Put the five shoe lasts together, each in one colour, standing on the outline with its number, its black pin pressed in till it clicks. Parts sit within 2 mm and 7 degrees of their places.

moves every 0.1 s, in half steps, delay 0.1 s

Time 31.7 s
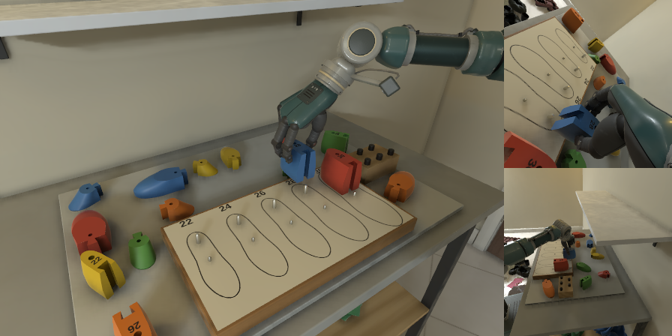C532 R524581380490598515414499449034t515520624i523570625m506568625r490542556l478542551e626536370

R518504458
R509506479498500498500
hold
hold
hold
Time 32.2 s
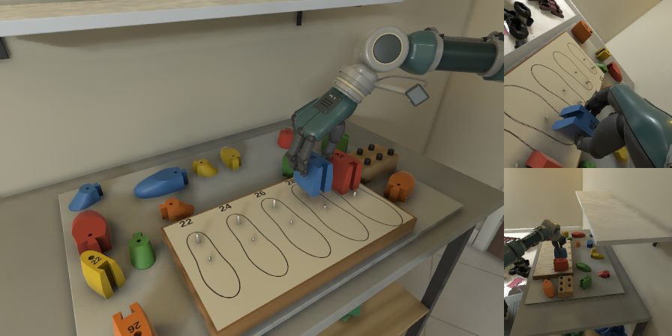C532 R528581371491598515414500448034t515520624i523570625m506568625r490542556l478542551e632537367

R500502498502498500500
R500506498502494500500
R500510498
R500514498
R500516498
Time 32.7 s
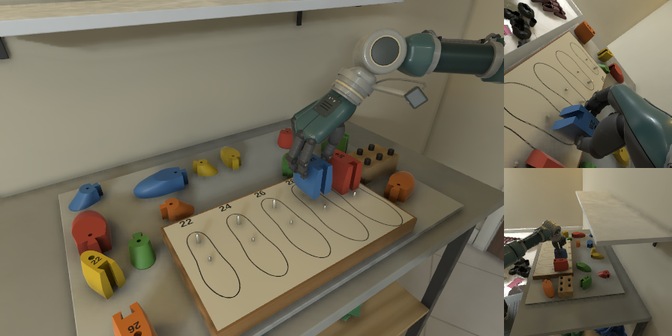C532 R528583371491598515416501446034t515520624i523570625m506568625r490542556l478542551e631538367

R500518498
R498516498
R499512496
R501508496
R500504498
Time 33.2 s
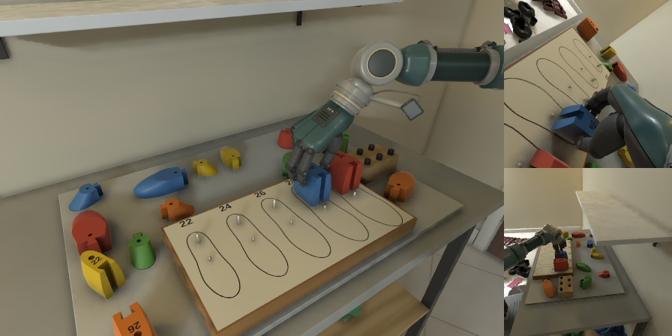C532 R528588371491598515416501446034t516520624i523570625m506568625r490542556l478542551e631539367

R500502498
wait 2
Rt501515497i499493498m500493497
R500498498t501500500i500499500m500499500
Rt500499500i500501500m500501500
Rt500499500i500502500m500501500
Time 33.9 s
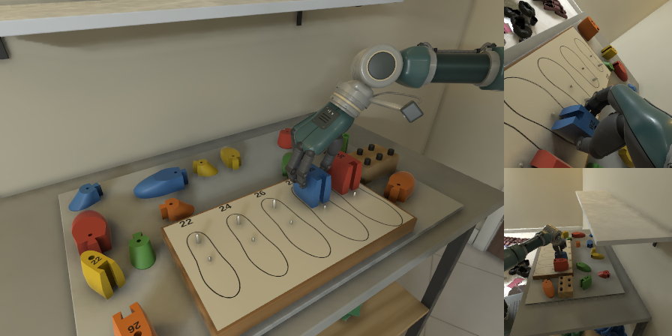C532 R528588371491598515416501446036t516519625i523571625m506569625r490542556l478542551e632539367

R499496496t500499500i500502500m500502500
R499492496t500498500i500502500m500503500
R497474495t500493500i500507500m500510500r500499504l501498502e496484499
R495456491t499491500i500510500m500511500l500499503e496480499
R487446480t499495500r501498504l500498505
R475452466r500499505l500499503
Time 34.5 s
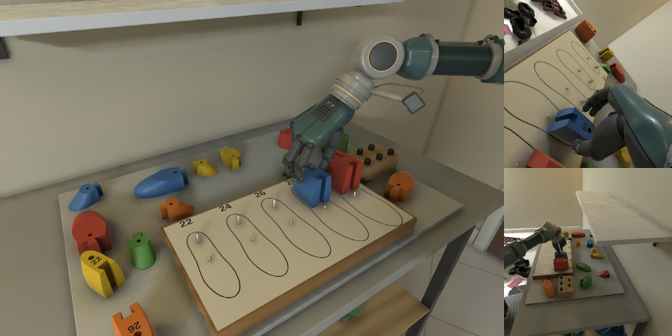C532 R528583370491598515416501446052t515512625i523579626m506579626r490541559l478540553e631537367

R457470447500498498500
R441490431500496498500r500501503l501500502
R429502417500496500500r500500502
R424504408500496502500r500500502e416470520
R423506406500496502500l500500502e409462515
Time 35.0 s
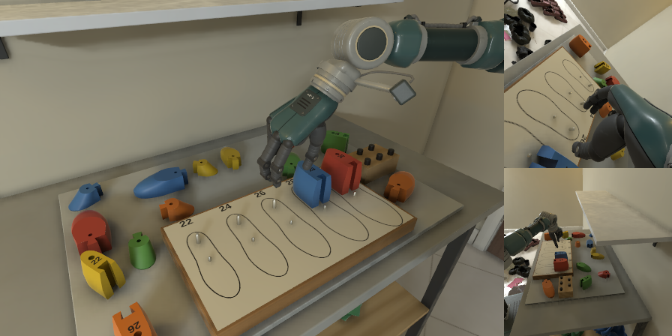C532 R515577356492598515417501444057t515510625i524583625m506582626r490540565l479539558e618531372

R423510406e400464510
R423512406500496500500e392470505
R423514406e387472498
R421514406500496502500e384476489
R423514406500496502500e384480479
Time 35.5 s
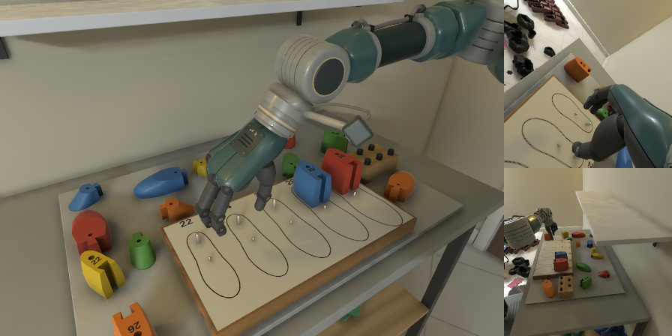C532 R494580331491599515419502441057t515510625i524583625m506582626r490540566l478539560e589521375

R423514406500496502500e385484471
R425514406500496502500e388488464
R428514413500496502500e397494459
R436514422e411500459
R454516443500498502500e436506469
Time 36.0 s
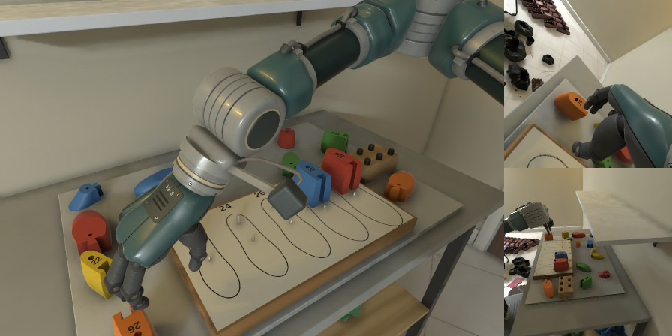C532 R473584307490599514421501438057t515510625i524583625m506582626r490540566l478539560e558516366

R471518463e458510480
R486514482e479508491
hold
hold
hold
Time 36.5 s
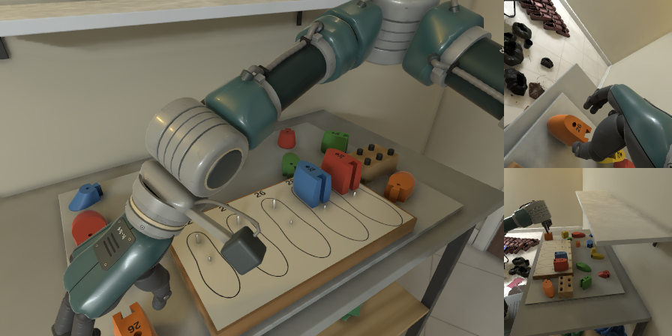C532 R465587298490599514422500438057t515510625i524583625m506582626r490540566l478539560e547517361

hold
R502516500t500503500i500497500m500497500
R504534501500498500500t500505500i500495500m500495500
R502540500i500495500m500495500
R500534498t500504500i500495500m500495500
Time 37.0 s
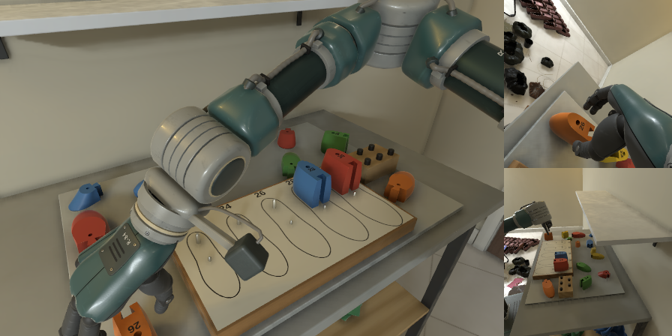C532 R466591299489599513422500437052t515513625i524580625m506580626r490540566l478539560e547519362

R501524496t500504500i500495500m500494500
R501514496t500504500i500495500m500494500
Rt500504500i500495500m500494500
Rt500505500i500495500m500494500
R500500498t500505500i500495500m500494500
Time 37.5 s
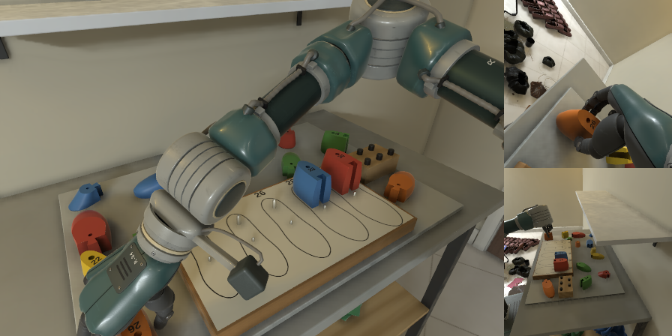C532 R466596299489599513422500437038t515519625i523572626m506571626r490540566l478539560e546523362

Rt500500499i500494500m500499500
Rt500506499i500498500m500497499
Rt501518496i499494498m500492497r500501498l501500498
Rt503528493i499490497m500488495r500500497
Rt503529492i499487496m499486495r500500497l501500497
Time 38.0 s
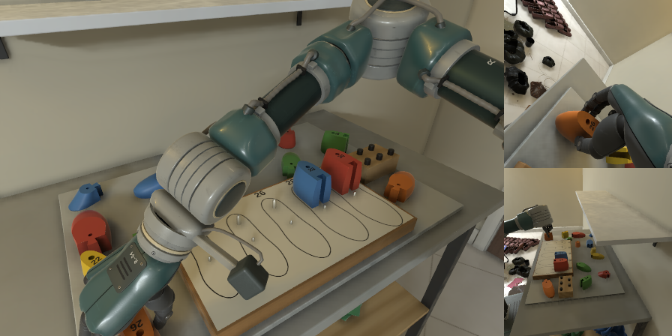C532 R466596299489599513422500437033t515520624i524568626m506568626r490540566l479539559e546523362

R500498498500502498500t503529492m499486494r500500497
R504486503500508500500r500500497l500500498
R507472507500516500500i498487496r500500497l500500498e512474498
R514464514500528500500r500500497l500501498
R517466521502540500500
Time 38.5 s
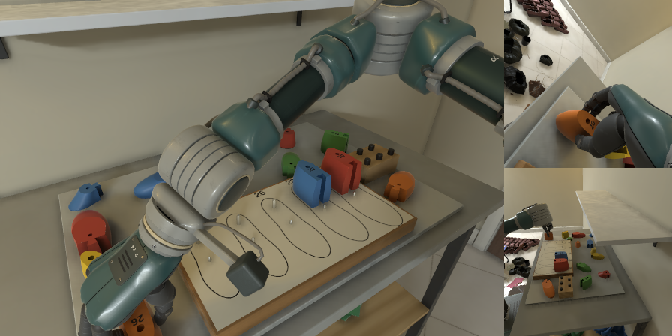C532 R467594300491599514419500442031t515521625i524568625m506568625r490540561l479540555e547520362

R520470527502548500500m500486495r500501497l500501498
R522476531502552500500
R524480532500552500500
R524482532500552500500r500501499l500501498e513474494
R524484532502554500500
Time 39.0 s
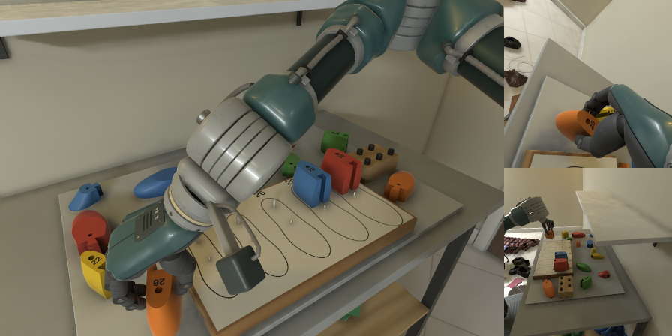C532 R473587308497599517402500481031t515521625i524568625m507568625r490541557l478541552e553512362

R524488530502554498500
R524492530500552498500r499501499
R524494532500552500500
R525494534502552500500e498482488
R526494532502552500500e496480485
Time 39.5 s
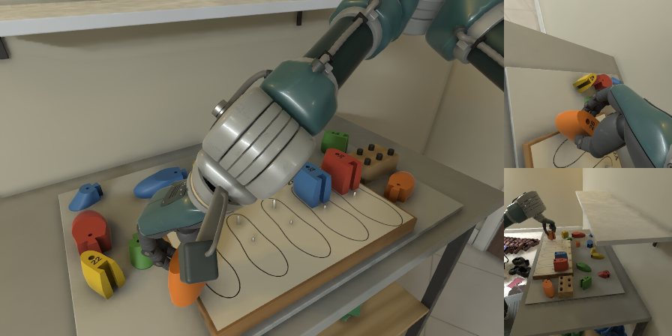C532 R479584317506598516405501531031t515521625i524568625m507568626r490542556l478542551e554507360

R524494532500554500500e495486489
R524494532500554498500e495492491
R523496534500552498500e495492491
R524496532500552500500
R525494534502552500500
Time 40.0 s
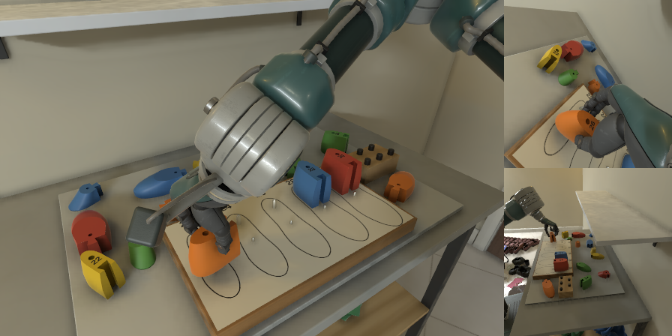C532 R487583327514598512431501572031t515521625i524568625m507568626r490542556l478542551e553503357

R526494532502552498500
R526494532500552500500
R525496534500552500500e502498498
R525496536500552498500
R525496534500552498500
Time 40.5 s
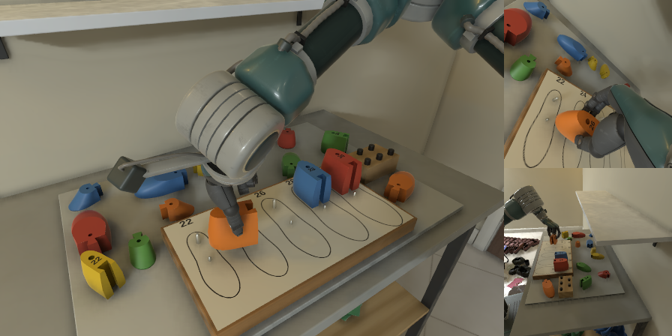C532 R494582337517598504474501597031t515521625i524568625m507568626r490542556l478542551e554503357

R526496532502552500500
R525496534502552500500
R525496534500552500500e506496501
R527498534500554498500e505482491
R526496532500552500500e507486495
